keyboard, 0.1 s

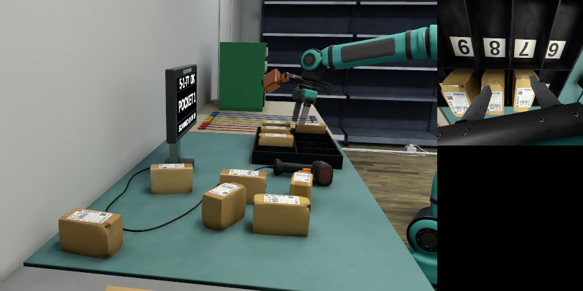R 305 269 1405, -20 98 -2, 13 0 -99, 71. Camera 1219, 0 26 97, 100 -2 0

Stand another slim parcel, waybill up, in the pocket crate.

> a10 s22 q1
